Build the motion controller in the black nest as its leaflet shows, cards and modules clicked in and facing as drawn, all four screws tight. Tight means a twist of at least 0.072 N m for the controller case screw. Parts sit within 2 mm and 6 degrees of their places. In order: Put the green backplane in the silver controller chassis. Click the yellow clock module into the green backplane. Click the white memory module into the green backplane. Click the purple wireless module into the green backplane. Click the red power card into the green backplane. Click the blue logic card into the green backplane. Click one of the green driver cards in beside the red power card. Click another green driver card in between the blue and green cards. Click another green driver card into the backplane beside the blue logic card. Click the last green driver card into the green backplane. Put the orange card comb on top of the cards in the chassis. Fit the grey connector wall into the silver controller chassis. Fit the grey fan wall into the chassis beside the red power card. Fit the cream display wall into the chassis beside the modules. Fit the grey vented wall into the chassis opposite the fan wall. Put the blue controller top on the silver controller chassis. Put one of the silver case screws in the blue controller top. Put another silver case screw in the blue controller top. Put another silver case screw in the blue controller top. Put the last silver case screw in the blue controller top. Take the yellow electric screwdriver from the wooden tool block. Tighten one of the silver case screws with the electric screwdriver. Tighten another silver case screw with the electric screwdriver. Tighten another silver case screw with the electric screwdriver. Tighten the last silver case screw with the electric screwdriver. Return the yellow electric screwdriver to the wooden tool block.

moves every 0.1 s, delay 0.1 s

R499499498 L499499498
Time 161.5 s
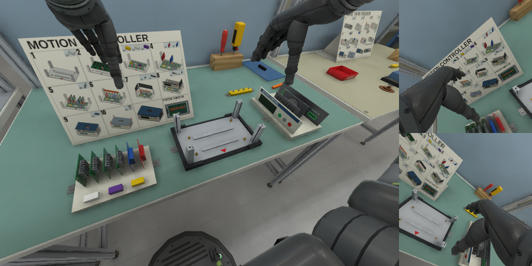C549 R545538336500600500463500593096t515488623i521606624m504606625r487607622l472604602e617532294 L457542331500600500538500407096t515512623i521394624m504394625r487393622l472396602e404515263

R500495498 L500495498e500504503
R500488497501500500500e497499506 L500487497501500500500e502505507
R500479497e495495510 L501479497e505503508
R500474497e493490510 L500473497e507499508
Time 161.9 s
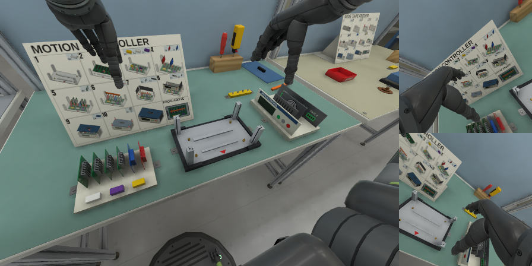C548 R544538338500600501462499593096t515488623i521606624m504606625r487607622l472604602e615535298 L456541332500600501538501407096t515512623i521394624m504394625r487393622l472396602e403520267

R500471498e492486509 L500472498e509496507
R499475499e494486506 L499476499e508494505
R499481499e496487504 L499482500e507494503
R499480499e495487504 L498481500e507495504
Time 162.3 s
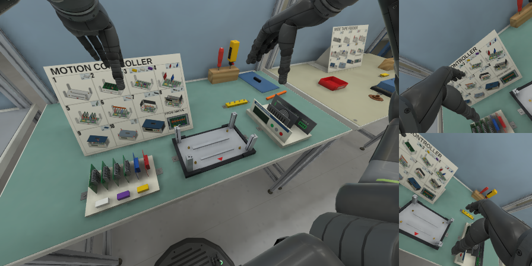C546 R542538343500600501462499593096t515488623i521606624m504606625r487607622l472604602e610539306 L454541337500600500538500407096t515512623i521394624m504394625r487393622l472396602e404528274

R498481500e494488505 L499481499e508496505
R499486500e496492504 L499487499e507500506
R498493500e497496503 L499493500e507506506
R499498500499500500500e498500502 L499499500e504507504
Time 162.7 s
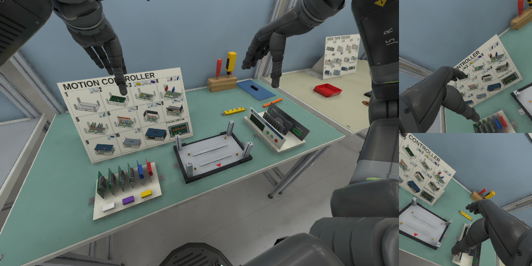C545 R540540347500600501462499593096t515488623i521606624m504606625r487607622l472604602e607544312 L452544341500600501538500407096t515512623i521394624m504394625r487393622l472396602e406537279

L499501499499500500500e503505503
hold
hold
hold
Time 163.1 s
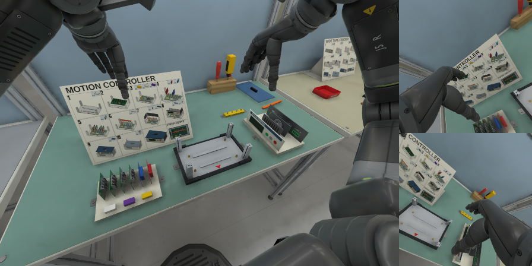C545 R540541347500600499462500593096t515488623i521606624m504606625r487607622l472604602e606545312 L452545341500600499538499407096t515512623i521394624m504394625r487393622l472396602e406538280

B502500500
R499498498 B510500500
L499499500 B523500500
B535500500
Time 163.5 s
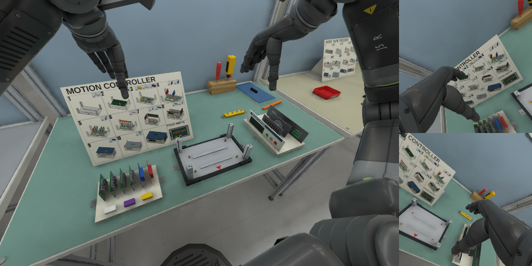C544 R540541347499600500462499593096t515488623i521606624m504606625r487607622l472604602e605545315 L452544342500600500538500407096t515512623i521394624m504394625r487393622l472396602e405538282

B545500500
B551500500
B554500500
B553500500
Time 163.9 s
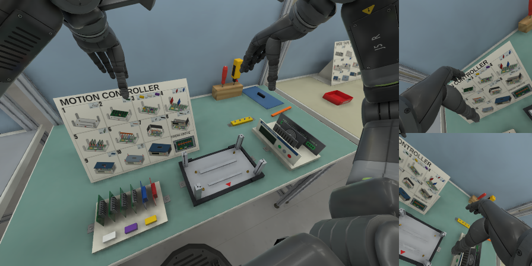C545 R540541347500600499462500593096t515488623i521606624m504606625r487607622l472604602e606545312 L452545341500600499538499407096t515512623i521394624m504394625r487393622l472396602e406538279

B547500500
B538500500
R501497494501500500500 B528500500
B515500500
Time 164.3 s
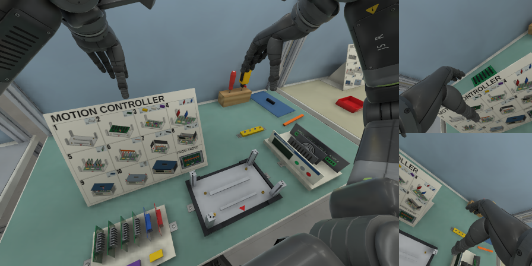C545 R541541346500600499462500593096t515488623i521606624m504606625r487607622l472604602e607545310 L452545341500600499538499407096t515512623i521394624m504394625r487393622l472396602e407538278

hold
hold
hold
hold
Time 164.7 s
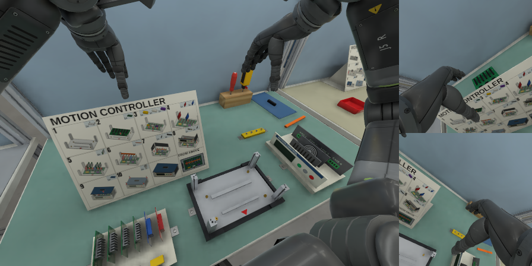C544 R540541346500600500462500593096t515488623i521606624m504606625r487607622l472604602e606545313 L452544341500600500538500407096t515512623i521394624m504394625r487393622l472396602e406538280

hold
hold
hold
hold
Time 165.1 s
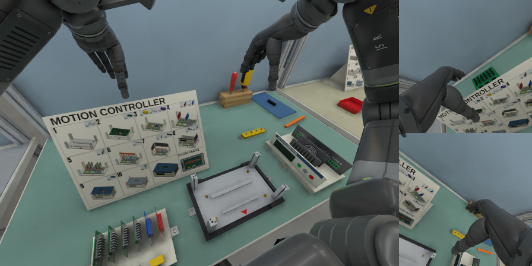C545 R540541347500600500462500593096t515488623i521606624m504606625r487607622l472604602e607545312 L452545341500600499538499407096t515512623i521394624m504394625r487393622l472396602e406538279

hold
L499499498
Ri501500500r500489501l500498501
Ri502500500m501500500r500458494l502476507
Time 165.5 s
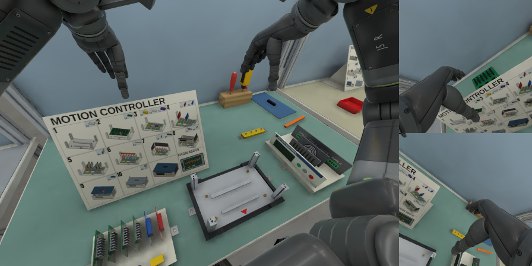C545 R540541347500600500462500593096t515488623i521606624m504606625r487604622l472604603e606545312 L452545341500600500538500407096t515512623i521394624m504394625r487393622l472396602e406538280

R499499499i502500500m502500500r502437467l506446496 L499499499
Rm502500500r503450448l507440468
Rl505463455
Rl501490465
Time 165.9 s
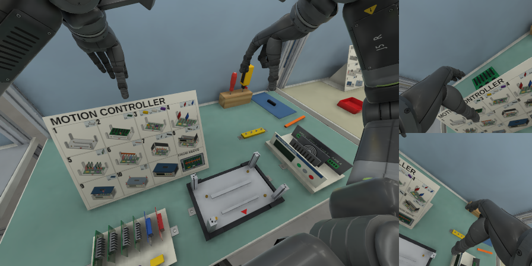C545 R540541347500600500462500593096t515488623i523606624m506606625r490539574l479538576e606545312 L452545341500600499538499407096t515512623i521394624m504394625r487393622l472396602e406538280

Rl500500486
Rr500501495l500501494
hold
R497500498499500501500
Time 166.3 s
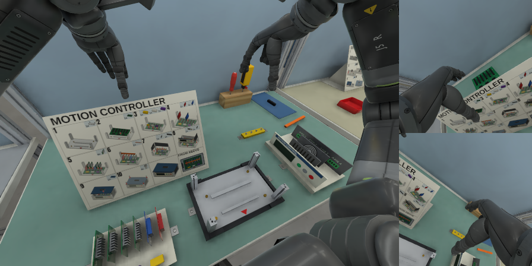C545 R540541347500600500462500593096t515488623i523606624m506606625r490540567l479539560e606545312 L452545342500600499538499407096t515512623i521394624m504394625r487393622l472396602e406538280

R494501497499499503500
R490502497498499505500
R487503495496498506500
R484504494495498508500e502501497
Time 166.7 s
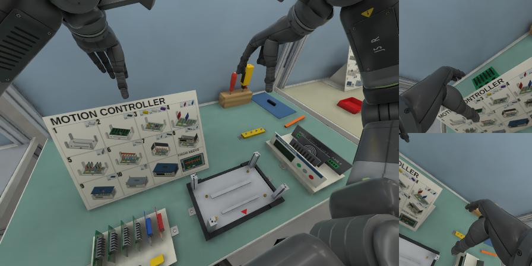C545 R536542346494600496461501592096t515488623i523606624m506606625r490540566l479539560e606546312 L452545342500600500538499407096t515512623i521394624m504394625r487393622l472396602e406538280

R481505493494498511500e505501495
R478505491492498513500e504503496
R475505489489498515500e504505498
R472505487487499517500e505504497
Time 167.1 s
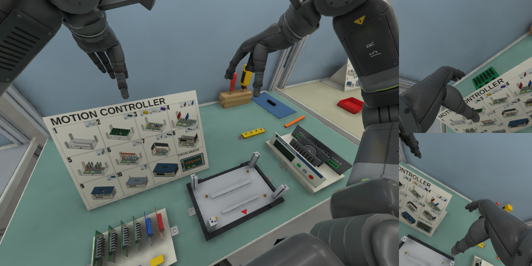C545 R527545343477596484457504590096t515488623i523606624m506606625r490540566l479539560e608547311 L452545342500600500538499407096t515512623i521394624m504394625r487393622l472396602e406538280

R471503485485499519500e506504495
R470500484483500521500e506505495
R470496483480502522500e506506495
R470493483476503524500e507506494
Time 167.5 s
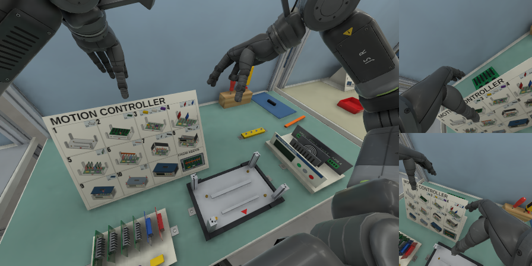C545 R514545336451579463455514588096t515488623i523606624m506606625r490540566l479539560e610548310 L452545341500600499538499407096t515512623i521394624m504394625r487393622l472396602e406538280

R472488485474504525500e506506494
R474485488470506526500e506506494
R476480492467508527500e507506493
R481477499464510527500e508506492
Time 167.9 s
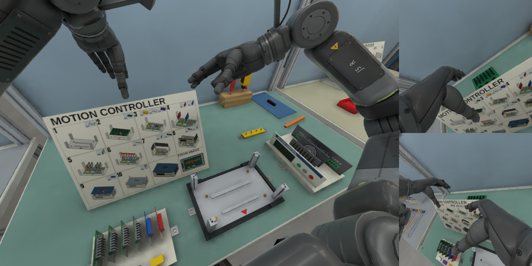C545 R502538330425535444454533582096t515488623i523606624m506606625r490540566l479539560e612551307 L452545342500600499538499407096t515512623i521394624m504394625r487393622l472396602e406538280

R486475508461512528500e507505492
R492475518457514528500e507506492
R499478528455516528500e508506491
R506484538454518527500e507506491
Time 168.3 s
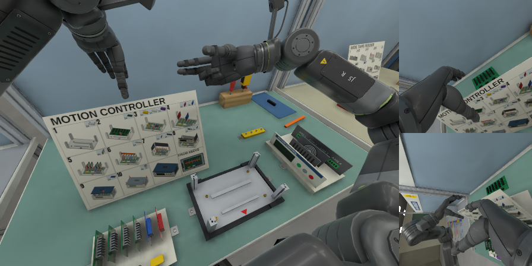C545 R498525338414471458449558564096t515488623i523606624m506606625r490540566l479539560e615553304 L452545341500600500538499407096t515512623i521394624m504394625r487393622l472396602e406538280

R514493548451520528500e508505490
R523502555450522528500
R532511559450523528500
R538513556453524529500
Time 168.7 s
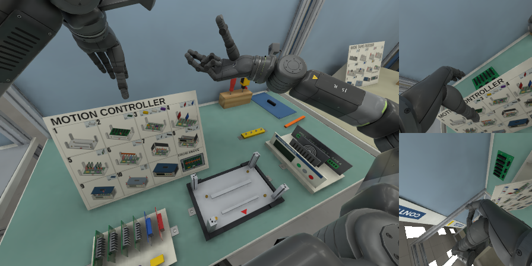C545 R508524363432430521437570533096t515488623i523606624m506606625r490540566l479539560e618555300 L452545342500600500538499407096t515512623i521394624m504394625r487393622l472396602e406538280

R541508547458523528500
R540498533466521526500e505498492
R535486519473517523500e504499494
R529483509477513520500e503499495
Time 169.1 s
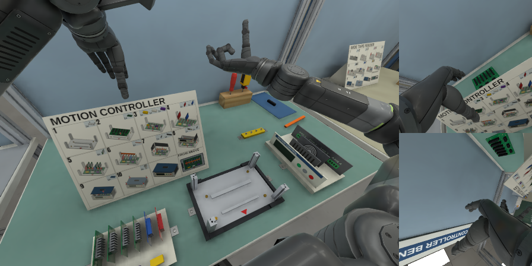C545 R526525381473436571420556520096t515488623i523606624m506606625r490540566l479539560e620555297 L452545341500600499538499407096t515512623i521394624m504394625r487393622l472396602e406538280

R525483502478510518500e503497495
R522488497478509516500e502497495
R519494495477508514500
R520502495475507513500
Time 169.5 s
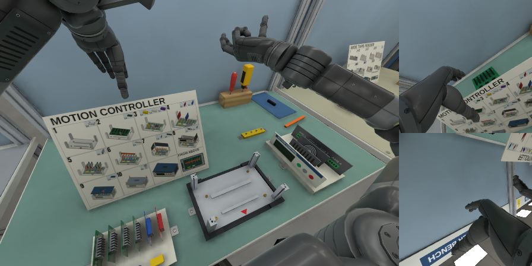C545 R536522382496459591411542516096t515488623i523606624m506606625r490540566l479539560e621554296 L452545342500600500538499407096t515512623i521394624m504394625r487393622l472396602e406538280

R525508496472508514500
R531513496469510516500
R534517495466512517500
R537521492464514519500
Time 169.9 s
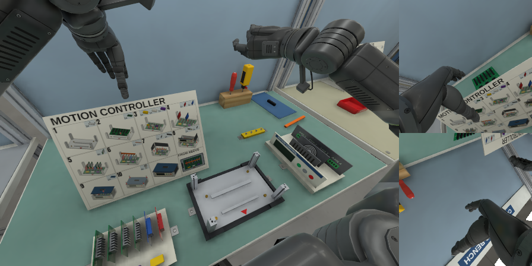C545 R550529381514503599405528513096t515488623i523606624m506606625r490540566l479539560e622552293 L452545342500600499538499407096t515512623i521394624m504394625r487393622l472396602e406538280

R535521487463514519500
R532520481464514519500
R527517475465512518500
R522515471467511517500
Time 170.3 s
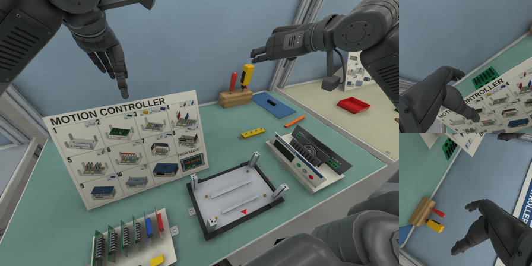C545 R564540373523555580403510522096t515488623i523606624m506606625r490540566l479539560e624552290 L452545342500600500538499407096t515512623i521394624m504394625r487393622l472396602e406538280

R518511469468510517500
R514508469470509516500
R511505471471509515500
R508504474473509514500
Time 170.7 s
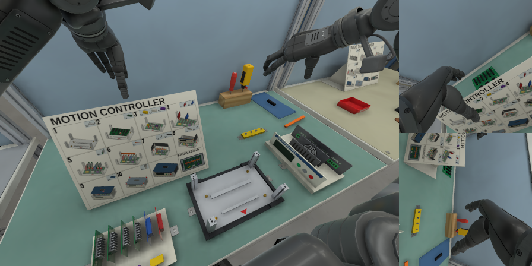C545 R570546360515588546405499533096t515488623i523606624m506606625r490540566l479539560e624551288 L452545342500600500538500407096t515512623i521394624m504394625r487393622l472396602e406538280

R506502477475509513500
R504500481479508511500
R503499485482507509500
R502499488486506507500
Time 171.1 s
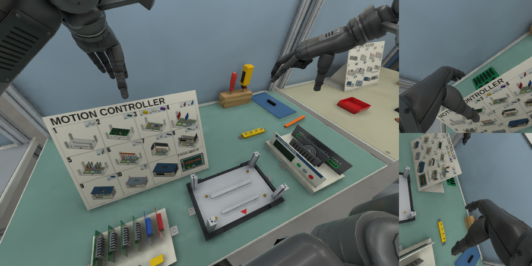C545 R572547351502599515411495544096t515488623i523606624m506606625r490540566l479539560e624551288 L452545342500600500538500407096t515512623i521394624m504394625r487393622l472396602e406538280

R501498490489504505500
R501498493492503503500
R500498495495502502500
hold
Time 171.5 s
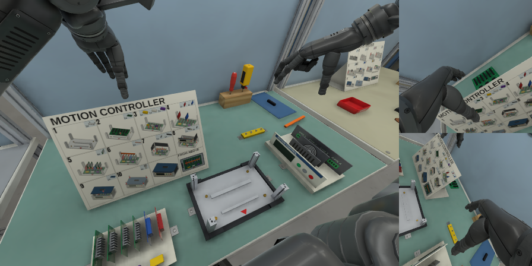C545 R572547347497600503413496549096t515488623i523606624m506606625r490540566l479539560e624551288 L452545341500600500538499407096t515512623i521394624m504394625r487393622l472396602e406538280

hold
R500499499500500500500
hold
B500499501
B499496508
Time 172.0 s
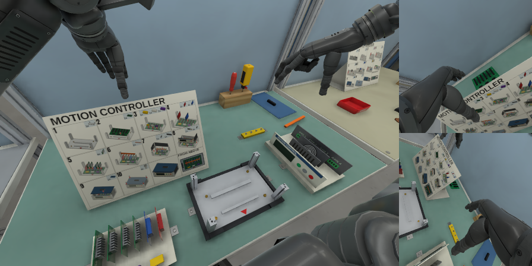C545 R572547347496600502413496549096t515488623i523606624m506606625r490540566l479539560e624551288 L452545342500600500538499407096t515512623i521394624m504394625r487393622l472396602e406538280

B497490521
R500499499 B495482536
B494475548
B493470558
